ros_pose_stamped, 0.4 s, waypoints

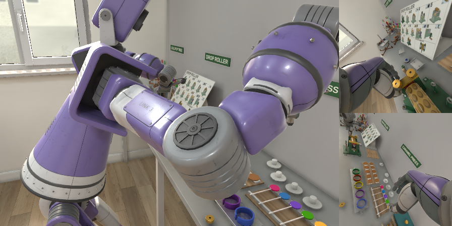R 422 -349 394, 1 0 -100, 76 64 0, 37, tips 15 21 124, 23 73 125, 6 73 125, -10 40 66. L 378 419 174, 0 0 -100, -10 -99 0, 23, tips 15 -27 125, 24 -65 126, 7 -65 125, -10 -41 66. Base. Camera -26 -740 592, 32 88 -35, 94 -34 1
right_pose: {position: {x: 0.4219, y: -0.3488, z: 0.3939}, orientation: {x: 0.421, y: 0.907, z: -0.001, w: 0.003}}
right_gripper: {position: 0.0372}
right_thumb: {thumb_x: 0.0146, thumb_y: 0.0209, thumb_z: 0.1243}
right_index: {index_x: 0.0235, index_y: 0.0732, index_z: 0.1253}
right_middle: {middle_x: 0.0058, middle_y: 0.0730, middle_z: 0.1248}
right_ring: {ring_x: -0.0098, ring_y: 0.0403, ring_z: 0.0660}
left_pose: {position: {x: 0.3777, y: 0.4193, z: 0.1736}, orientation: {x: -0.999, y: 0.052, z: 0.001, w: 0.001}}
left_gripper: {position: 0.0226}
left_thumb: {thumb_x: 0.0150, thumb_y: -0.0275, thumb_z: 0.1248}
left_index: {index_x: 0.0240, index_y: -0.0648, index_z: 0.1257}
left_middle: {middle_x: 0.0066, middle_y: -0.0654, middle_z: 0.1252}
left_ring: {ring_x: -0.0099, ring_y: -0.0405, ring_z: 0.0659}
base: {forward: 0.0000, left: 0.0000, turn_left: 0.000}

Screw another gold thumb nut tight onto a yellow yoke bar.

right_pose: {position: {x: 0.4219, y: -0.3488, z: 0.3938}, orientation: {x: 0.421, y: 0.907, z: -0.001, w: 0.003}}
right_gripper: {position: 0.0375}
right_thumb: {thumb_x: 0.0147, thumb_y: 0.0212, thumb_z: 0.1243}
right_index: {index_x: 0.0234, index_y: 0.0725, index_z: 0.1252}
right_middle: {middle_x: 0.0058, middle_y: 0.0735, middle_z: 0.1249}
right_ring: {ring_x: -0.0098, ring_y: 0.0402, ring_z: 0.0658}
left_pose: {position: {x: 0.3779, y: 0.4195, z: 0.1734}, orientation: {x: -0.981, y: 0.194, z: -0.001, w: -0.002}}
left_gripper: {position: 0.0028}
left_thumb: {thumb_x: 0.0187, thumb_y: -0.0602, thumb_z: 0.1105}
left_index: {index_x: 0.0217, index_y: -0.0502, index_z: 0.1201}
left_middle: {middle_x: 0.0053, middle_y: -0.0523, middle_z: 0.1186}
left_ring: {ring_x: -0.0099, ring_y: -0.0406, ring_z: 0.0618}
base: {forward: 0.0000, left: 0.0001, turn_left: 0.000}
